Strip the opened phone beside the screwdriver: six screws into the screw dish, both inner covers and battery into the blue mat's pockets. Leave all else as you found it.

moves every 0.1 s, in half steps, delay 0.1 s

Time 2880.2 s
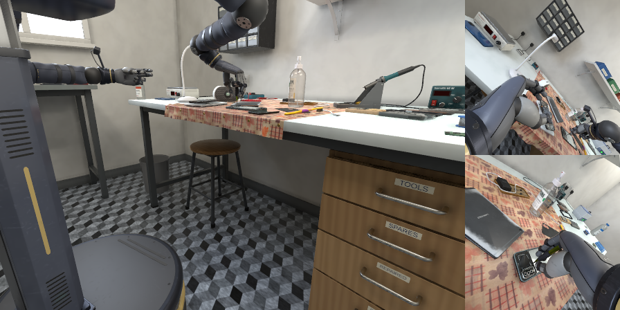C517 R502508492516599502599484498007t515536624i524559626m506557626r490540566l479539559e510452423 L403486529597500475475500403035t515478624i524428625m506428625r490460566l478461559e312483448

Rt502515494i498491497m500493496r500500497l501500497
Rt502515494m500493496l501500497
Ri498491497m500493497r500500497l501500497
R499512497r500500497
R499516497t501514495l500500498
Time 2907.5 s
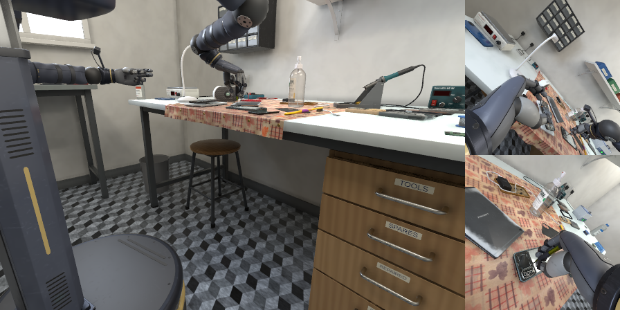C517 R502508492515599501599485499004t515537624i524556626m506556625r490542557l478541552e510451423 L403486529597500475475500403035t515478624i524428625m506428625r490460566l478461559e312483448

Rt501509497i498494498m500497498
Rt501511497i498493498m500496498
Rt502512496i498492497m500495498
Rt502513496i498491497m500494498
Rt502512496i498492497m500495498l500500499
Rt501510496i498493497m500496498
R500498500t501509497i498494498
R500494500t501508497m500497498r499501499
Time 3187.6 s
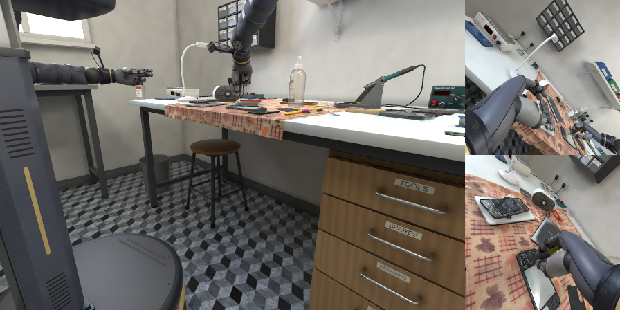C517 R503508491500599516506484599001t516539623i525557626m506551624r490543556l478541551e530422396 L403486529597500475475500403035t515478624i524428625m506428625r490460566l478461559e312483448

R501492503e501486506
R501490503t501512496
R499492502
Rt501510497i497490497m500497499
R501498498i498491497m500498499
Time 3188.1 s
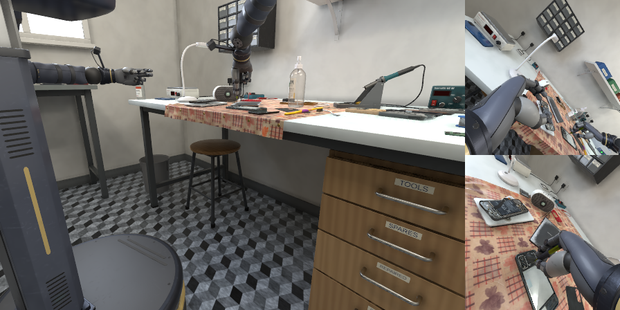C517 R503506491500599516506485599001t516539623i525557626m506551624r490543556l478541551e530420397 L403486529597500475475500403035t515478624i524428625m506428625r490460566l478461559e312483448

Rt500508497m500499499
Rt499504499i498493498m500501500
Rt499502499i498495498r500500501
Rm500501501r500499502l500500501
Rt500502500l500499502
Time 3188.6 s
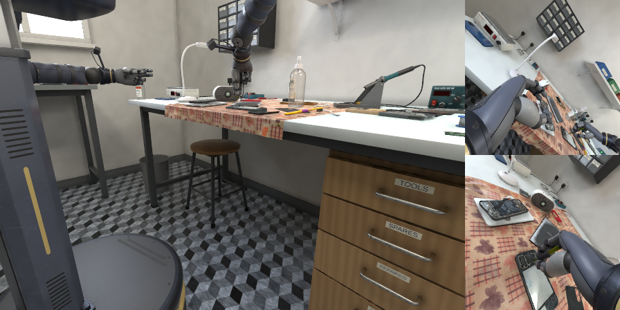C517 R504506491500599515506485599002t516537624i525558626m506552624r490543557l478541551e530420397 L403486529597500475475500403035t515478624i524428625m506428625r490460566l478461559e312483448

Rt501504499i498494498r500499502
Rt501505498m500499499r500500501
Rt501504498m500500499l501500500
Rt501503499
Rt501505499i498493498
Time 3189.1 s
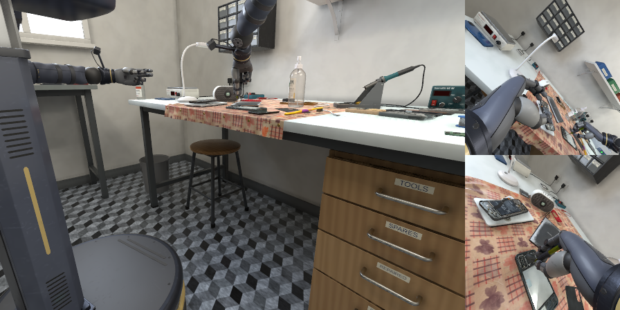C517 R504506491500599515506485599003t516537623i524558626m506552624r490542559l478541553e530420397 L403486529597500475475500403035t515478624i524428625m506428625r490460566l478461559e312483448

Rt501509497i498492497m500498499r500500499l500501499
Rt502510497r500501498
R498500499500504500500t502509497l500501498
R497500501500520500500r500501498
R499500502500532500500t501508498
R499500502500536500500
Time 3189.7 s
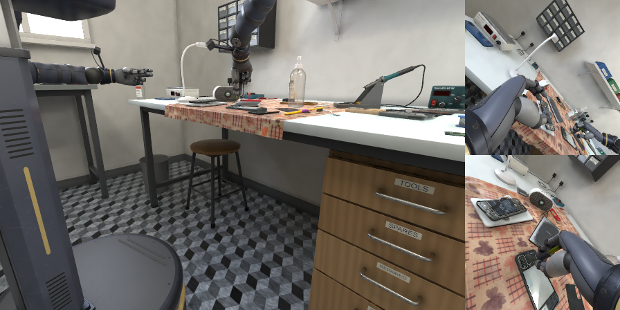C517 R503506491501599515512485598002t516538624i524557626m506552624r490543557l478542551e530422396 L403486529597500475475500403035t515478624i524428625m506428625r490460566l478461559e312483448

R499498502500538500500
R499498502498538499500t501507498m500499500e494516520
R496500502498536499500t501506498
R496502502500536500500t501505498i498493498m501500500
R499500502500536500500t501504499
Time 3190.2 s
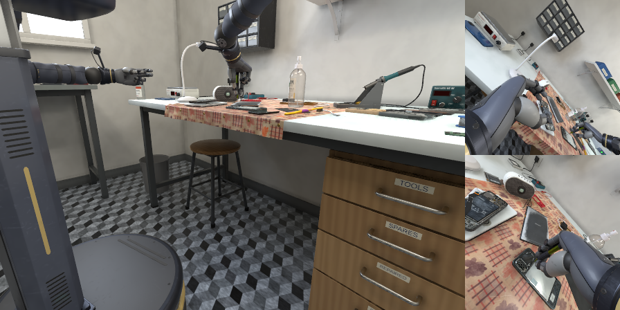C517 R503506491506599513546485588002t516538624i524557626m506552624r490543556l478542551e528428400 L403486529597500475475500403035t515478624i524428625m506428625r490460566l478461559e312483448

R499500502500538500500i499494498m500501500r499499501l500500501e489510536
R499500502500538500500t501504499l500499501
R498500503498536499500r500499502l501499502
R499500502498536499500t501503499i498495498
R499500502498536499500r500500502
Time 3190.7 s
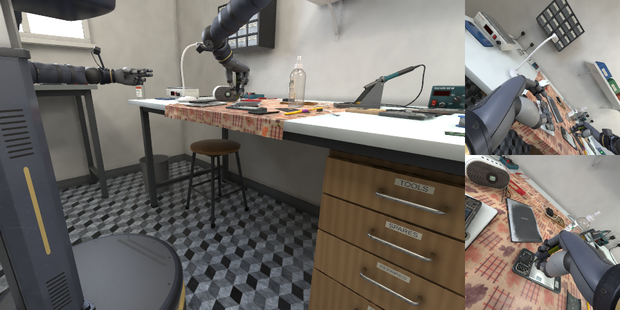C517 R503506492510599511574485566003t516537624i525557626m506552624r490542557l478541552e525432409 L403486529597500475475500403035t515478624i524428625m506428625r490460566l478461559e312483448

R499500502498536499500t501504499i498494498l500500501
R499500502500538500500t502506498i498493498m500499500
R499500502500538500500t502507498r500500499l500500499e479514536
R498500503500536500500r500501498l500501498
R498498503500536500500t501506498
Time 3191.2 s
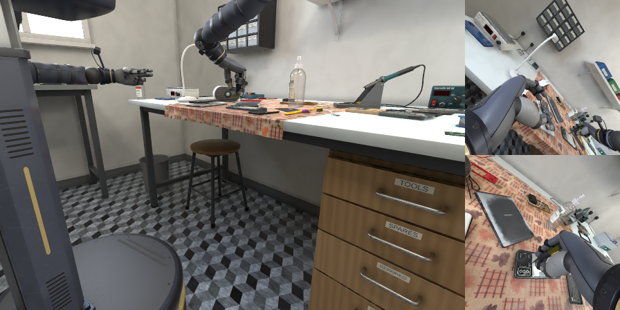C517 R503506492513599506592486536002t516537624i524558626m506552624r490542559l478541553e520437418 L403486529597500475475500403035t515478624i524428625m506428625r490460566l478461559e312483448

R499500502498536499500t501505499r500501498
R499500502498530499500r500500499
R500500500500516500500t501504499m500501500
Rt501503499i499494498r500499501l501499501
Rt501502499i499495498
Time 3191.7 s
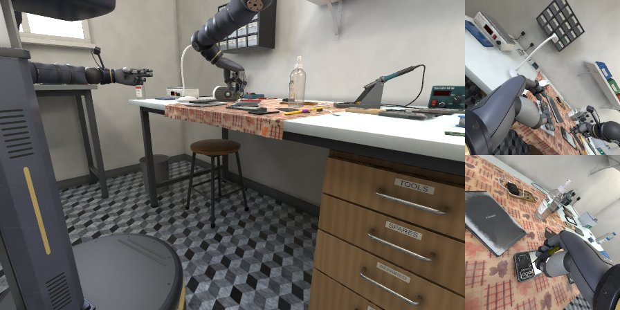C517 R503506492514599502599486509003t516537624i524558626m506552624r490543557l478542551e514441425 L403486529597500475475500403035t515478624i524428625m506428625r490460566l478461559e312483448

Rr500499502l501499502
Rt501503499r500499502
Rt501507498i498493498m501499500r500500501
Rt502511496i498491497m500497499r500501499l500501499
Rt502511496r500501498
Rt502510497r500501498l500501498
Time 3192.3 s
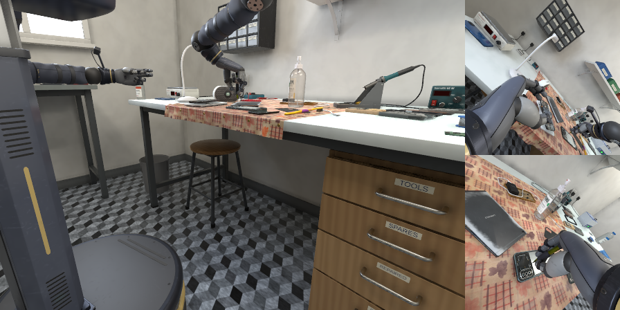C517 R503506492514599502599486509002t516537624i525557626m506552624r490542559l479541553e515441425 L403486529597500475475500403035t515478624i524428625m506428625r490460566l478461559e312483448

Rt501509497r500501498
Rt501508498
Rm500499499
Rt502507498i497492497
R498500499500506500500t502506498i498493498m501500500
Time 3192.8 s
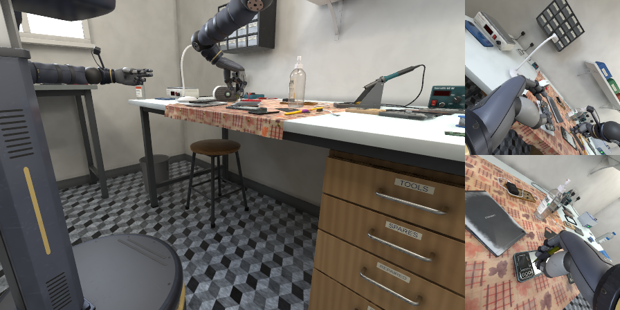C517 R503506492514599502599486509002t516538624i525557626m505551624r490543556l478542551e515441425 L403486529597500475475500403035t515478624i524428625m506428625r490460566l478461559e312483448

R498502499498516499500t501505499
R497504501498526499500t501504499i498493498r500499501l500500501e482506524
R497502501498530499500t501503499i498494498
R497502501498526499500t501503499i498495498m500501500r500499502l501499502
R499504497498516499500t500502499r500499503l501499502
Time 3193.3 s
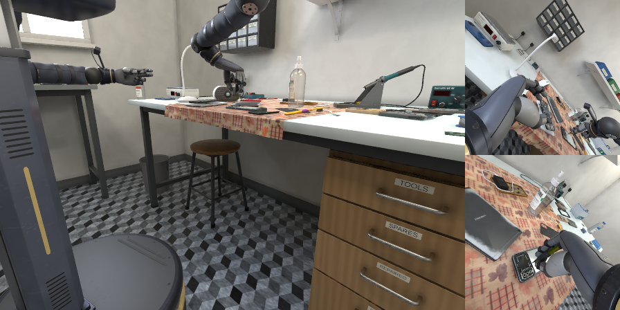C517 R502506492515599498599485492003t517537624i525557626m506552624r490542557l478542552e511442429 L403486529597500475475500403035t515478624i524428625m506428625r490460566l478461559e312483448

R501504498i499496499r500499503l501499503
Rt500503499i499495498
Rt500505499i498494498m500499500
Rt501506499r499500499l500500499
Rt501506498i498494498
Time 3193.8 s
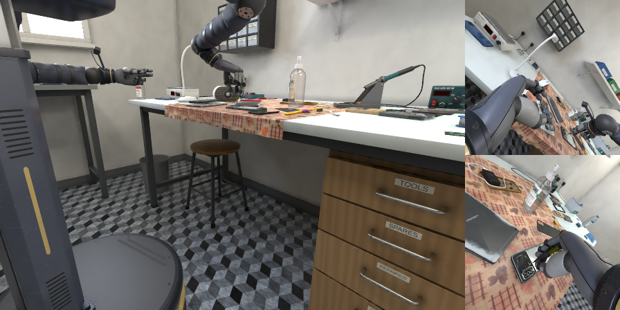C517 R502507492515599497598485485003t516537624i525557626m506552624r490541561l479540555e509444430 L403486529597500475475500403035t515478624i524428625m506428625r490460566l478461559e312483448

Rr500501498l500500498
Rt501503499
Ri499494498m500501500r500501500l501500500
Rr500500501
Rt501504499l500500501
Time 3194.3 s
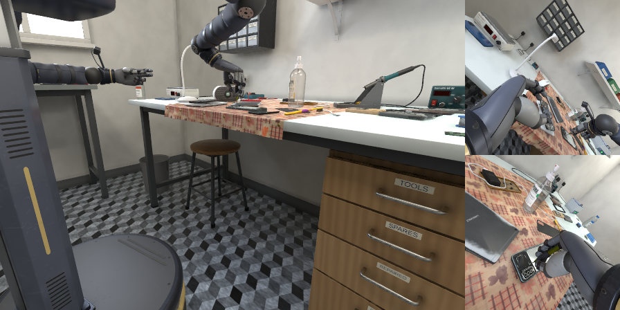C517 R502507492515599497598485485003t516537624i525557626m506552624r490542559l479540553e509444430 L403486529597500475475500403035t515478624i524428625m506428625r490460566l478461559e312483448

hold
Rt501505499m500499500
Rr500500499
Ri498494498l500500499
hold
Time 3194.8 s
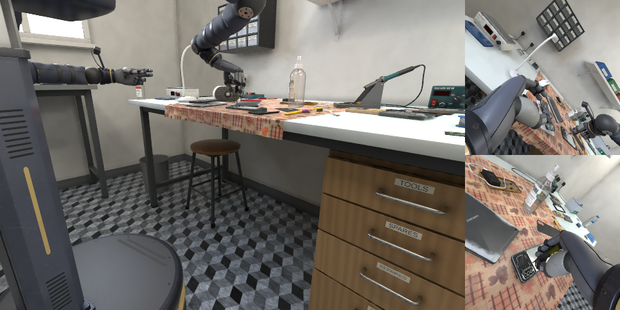C517 R502507492515599497598485485003t516537624i525557626m506552625r490542559l478540554e509444430 L403486529597500475475500403035t515478624i524428625m506428625r490460566l478461559e312483448

R501500498t501503499i498495499m500501500l501500500
Rr500500501
Rt500502499l501500501
R500502500i499495498r500499502l500500502
R500504500t500501499r500499502
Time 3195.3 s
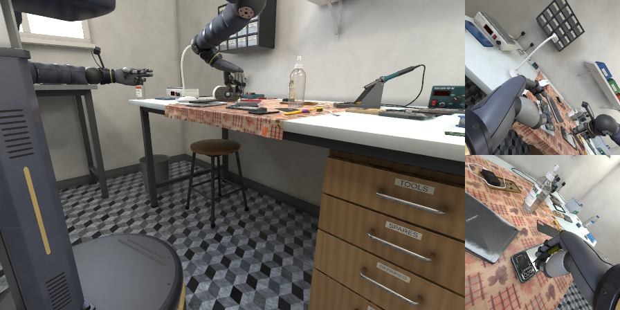C517 R502507492515599497598485485003t516536624i525558627m506552624r490542560l479540554e510444430 L403486529597500475475500403035t515478624i524428625m506428625r490460566l478461559e312483448

Rt500503499
Rt501505499i498495498
Rt501509498i498493498m500498500r500501499l500500499
Rt502513496i498491497m500496498r500501497l500501498
Ri498490497
Rt501510497i498491497m500497499r499500497l501501498
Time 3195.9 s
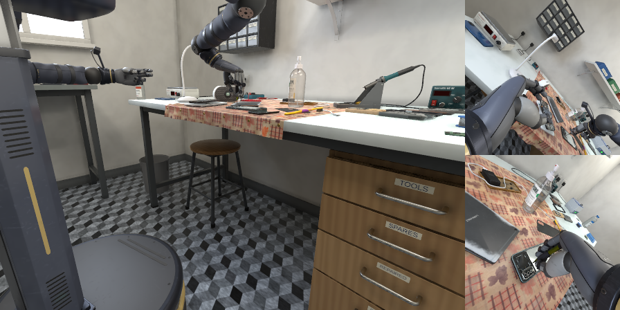C517 R502507492515599497598484485002t516538624i525557626m506551624r490542560l478540555e509444430 L403486529597500475475500403035t515478624i524428625m506428625r490460566l478461559e312483448

Rt501507498i498493498m500499500r499501497l500501498
Rt501504499i498494498m500501500r500501498l500500498
Rt501503499m500501500r500500501l500499500
Rt501502499i498495498r500499503l501499502
Rm500501501r500499503l501499503
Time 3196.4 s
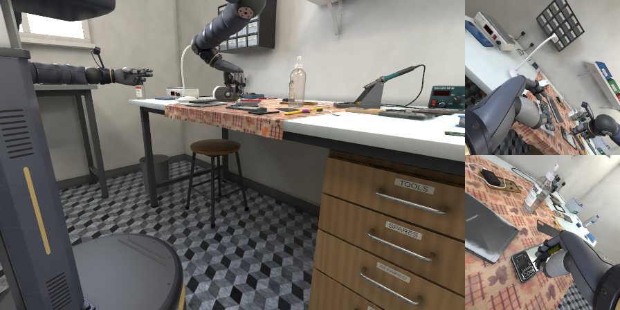C517 R502507492515599497598484485003t516537624i525557626m506552624r490542558l478541552e509444430 L403486529597500475475500403035t515478624i524428625m506428625r490460566l478461559e312483448

Rt500502500r500499503l501499503
Rt501506499i498494498m501500500
Rt501509497i498492497m500498499r500500499l500500499
Rt501507498i498493498m500499500r500501497
R500498500t501505498i499494498m500500501r500501498
R500496500t501504499
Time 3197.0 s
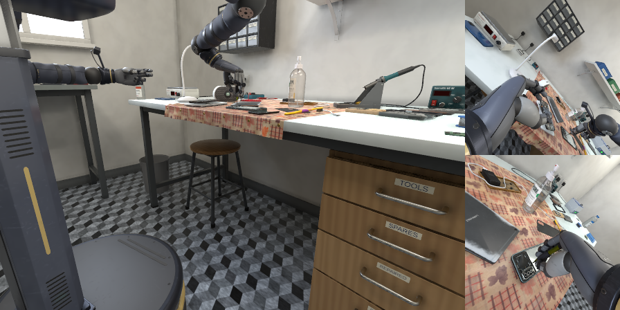C517 R502508492515599497598484485002t516537624i524557626m506551624r490541560l478540554e509444430 L403486529597500475475500403035t515478624i524428625m506428625r490460566l478461559e312483448

R502496501t501503499m500501500r500500501
Rt500502500i498495499r500499502l501500501
Rl501500502
Ri499496499r500499502
R500502500t500502499r500500502l500500502
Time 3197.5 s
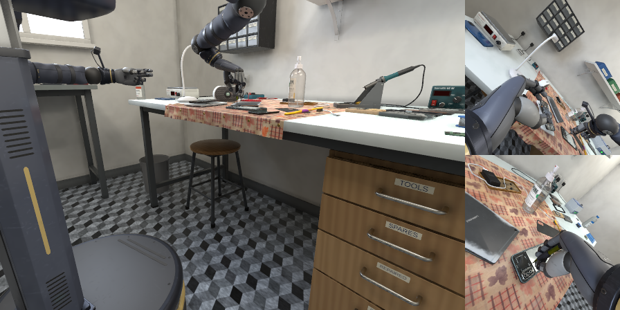C517 R502507492515599497598485485003t516536625i524557627m506552624r490541561l479540555e510444430 L403486529597500475475500403035t515478624i524428625m506428625r490460566l478461559e312483448

R500506500r500500502
Rm501501501l500499502
Rr500500501
hold
Rm500501500
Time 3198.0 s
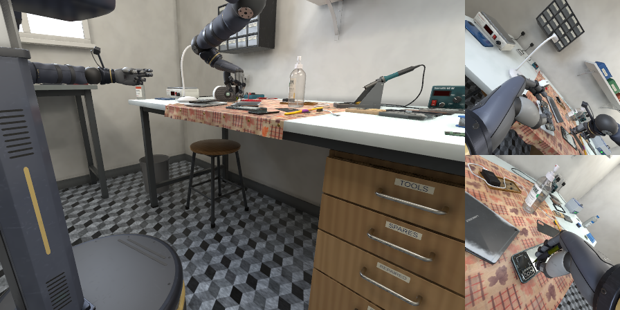C517 R502507492515599497598484485003t516536624i525557626m506552625r490541563l479539558e509444430 L403486529597500475475500403035t515478624i524428625m506428625r490460566l478461559e312483448

hold
Rr500500501
hold
Rt501503499
Rt501504499i498495498r500500499l500501499
hold
Rt501505499m500499500r500500498l500501498
Rt501506499i498494498r500500498
Rt501507498r500500497l500500498
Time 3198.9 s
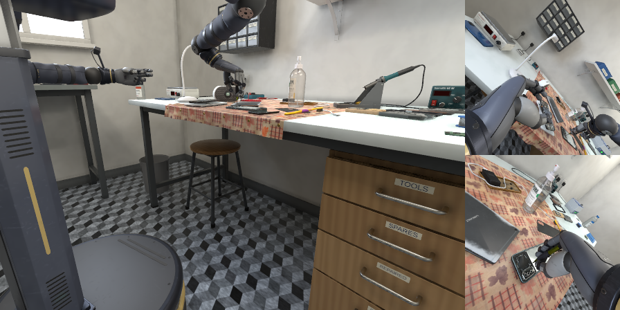C517 R502507492515599497598484485003t516537624i525557626m506552624r490541563l478540557e509444430 L403486529597500475475500403035t515478624i524428625m506428625r490460566l478461559e312483448

Rt501506499l501500498
Rt501503499i499494498m500501500r500501498
R501504498i499495498r500501500l501500500
R501506498t500502499r500500501l500500501
Ri499496499r499500502l500500502
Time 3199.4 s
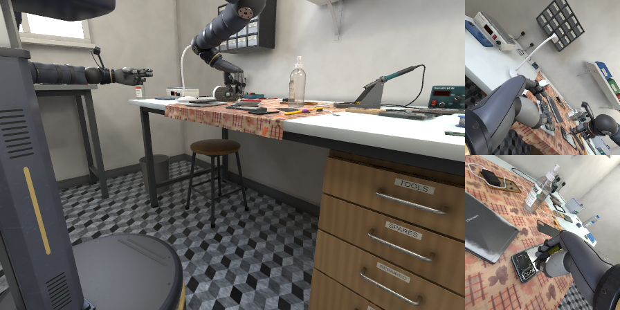C517 R502508492515599497598484485003t516537624i525557626m506552624r491541560l479540555e509444430 L403486529597500475475500403035t515478624i524428625m506428625r490460566l478461559e312483448

Rt501504499i499495499
Rt501507498i498493498m500499500l501500500
Rr500500498l500500498
Rt501506499i498494498
Rt501505499
Rt501503499i499495498m500501500
Rr500500501l501500501
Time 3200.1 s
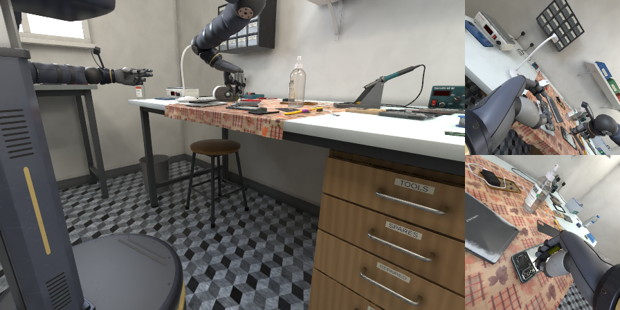C517 R502508492515599497598484485002t516537624i525557626m506551624r490541560l478540554e509444430 L403486529597500475475500403035t515478624i524428625m506428625r490460566l478461559e312483448

Rt500502500i499495499m500501501
Rr500500502l501500502
Rt501506498i498494498m500499500r500500501l500500501
Rt501505498i498495498m501500500
Rt501503499m500501500
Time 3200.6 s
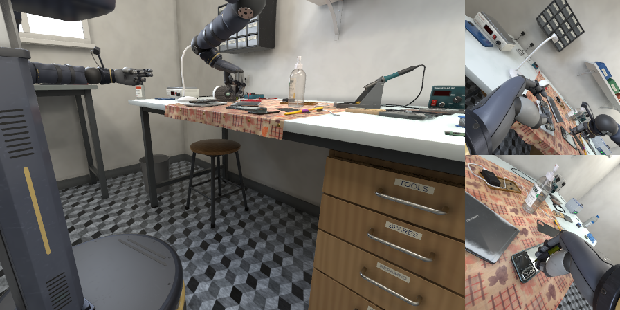C517 R502508492515599497598484485003t516537625i525557626m506552625r490541562l479540556e509444430 L403486529597500475475500403035t515478624i524428625m506428625r490460566l478461559e312483448

hold
Rt500502500i499496499
Rt500501500i500498500
Rt500500499i500501500
Rt500498499i500502499m501502500
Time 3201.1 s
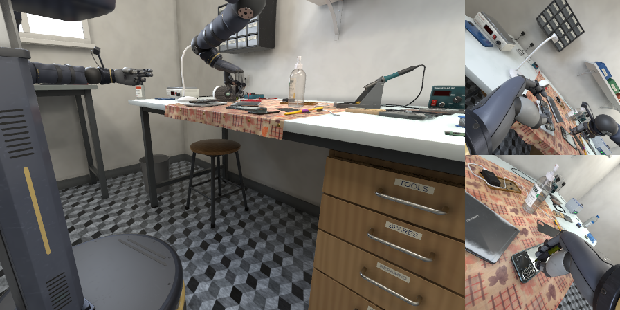C517 R502508492515599497598484485004t516536625i525558627m506552624r490541562l478540556e509444430 L403486529597500475475500403035t515478624i524428625m506428625r490460566l478461559e312483448

Rt500497499i499503499m501503500
Rt500496500i500504500m500505500
Rt500492501i500509500m500514501r500500502l500500501
Rt500495501i500506500m500515501l500499502
Ri499503499m500510501r500500502l501499503
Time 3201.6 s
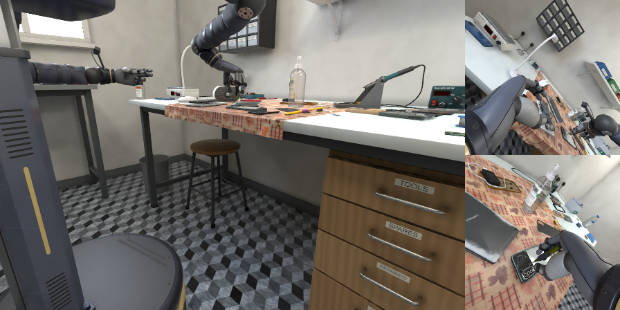C517 R502508492515599497598484485018t516530624i525565626m506561625r490541562l478540556e509444430 L403486529597500475475500403035t515478624i524428625m506428625r490460566l478461559e312483448

Rm500502501r500500502
Rt499500500r500500502
R501506498502488501500m500498500l500500501
R498508499503474499500r500499501
R499508497502478501500
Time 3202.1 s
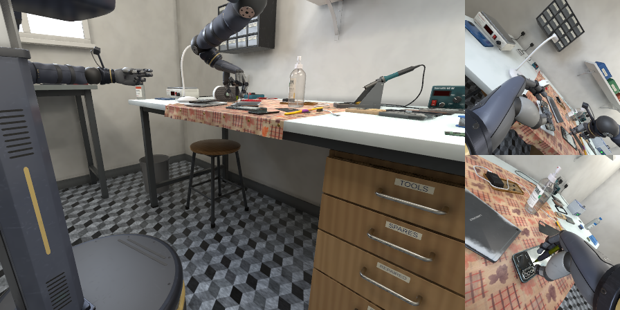C517 R502508492515599499598485491023t515528625i524566625m506566626r490541565l479539559e510444429 L403486529597500475475500403035t515478624i524428625m506428625r490460566l478461559e312483448

hold
hold
hold
hold
hold
hold
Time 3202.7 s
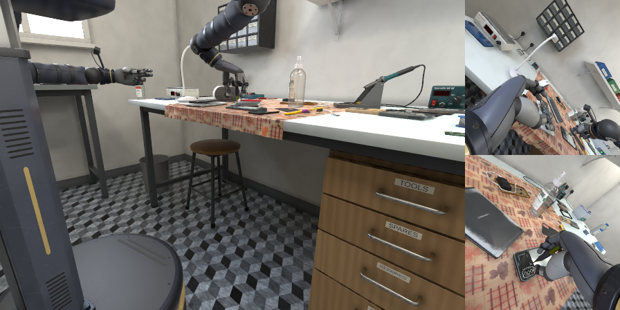C517 R502508492515599501599485498023t515528625i524566625m506566625r490540566l479539559e512443427 L403486529597500475475500403035t515478624i524428625m506428625r490460566l478461559e312483448

Rt500506500i500496500m500495500
hold
R502508497t500506500i500496500m500495500
Rt500505500i500496500m500495500
Rt500504500i500496500m500495500
Ri500496500m500496500
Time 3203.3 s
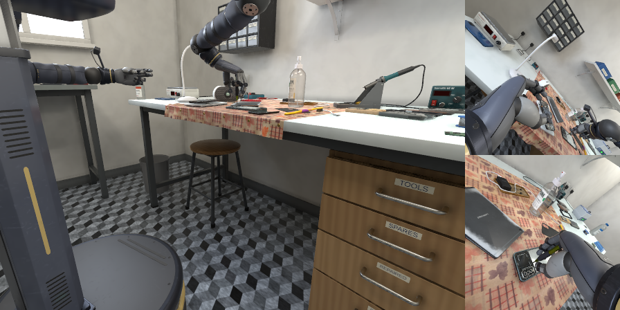C517 R502508492515599501599485498011t515535625i524562625m506560626r490540566l479539559e512443427 L403486529597500475475500403035t515478624i524428625m506428625r490460566l478461559e312483448

Rm500499500
Rt501508497i499497499m500497498l500500499
Rt502514495i499495498m500494497r500500497l501500497
Rt502516493i499493497m500493496
Rt502517494i499492497r500500497
Rt502517494i498492497r500500497l501501497
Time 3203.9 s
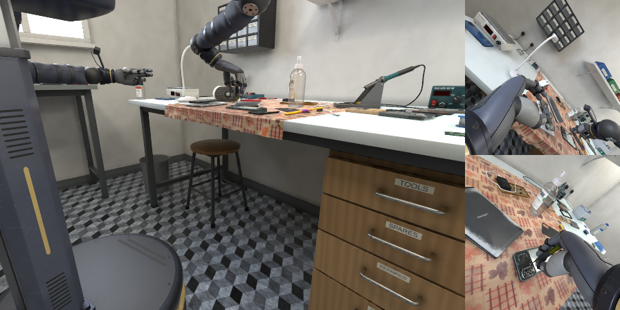C517 R502508492515599501599485498004t515538624i524559625m506555625r490540563l479539557e512443427 L403486529597500475475500403035t515478624i524428625m506428625r490460566l478461559e312483448

R503510499i498492497m499494497
R501512498t502517493r500500497
R502514497r500500497l500500498
R502516497
R504518498498498499500
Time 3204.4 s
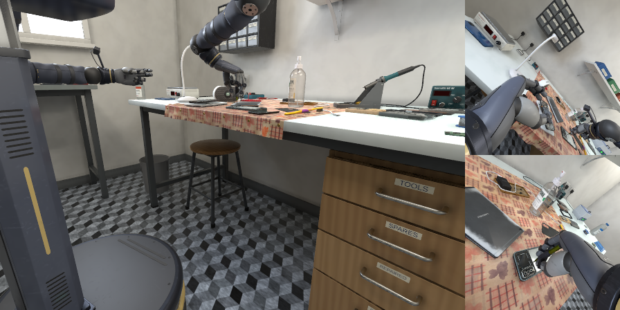C517 R502508492515599501599485498002t515539624i524559625m506553623r490540559l479540553e512443427 L403486529597500475475500403035t515478624i524428625m506428625r490460566l478461559e312483448

R504518498498494499500i498490497m500498500r500501498l500501498
R505518496497492501500
R505518496499488502500
R505518496499482502500m500499499r499501499l500501499e511492486
R506518494497478501500t502516494i498492497m500497498
